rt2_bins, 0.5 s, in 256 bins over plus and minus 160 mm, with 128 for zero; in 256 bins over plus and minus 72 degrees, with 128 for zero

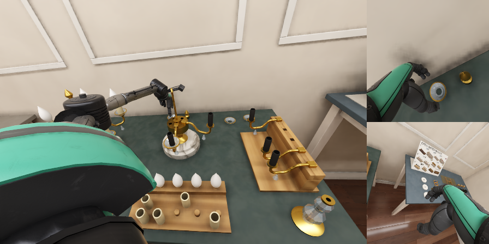R 539 -334 466, 1 1 -100, 98 20 1, 65, tips 15 7 124, 24 87 126, 6 87 125, -10 40 66, -22 39 60. L 512 694 61, 0 -1 -100, -64 -77 1, 71, tips 15 -4 125, 24 -90 125, 6 -90 125, -10 -40 66, -21 -39 59. Base. Head 49 32. Camera 128 68 520, 47 64 -61, 74 -66 -12

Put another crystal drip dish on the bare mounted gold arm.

0 128 128 128 128 128 128 82 128 128 128 128 128 128 128 128 128 128 128 128 128 128 128 128 127 120 128 128 128 70 128 128 128 128 129 128 128 130 128 128 128 128 128 128 128 128 128 128 128 128
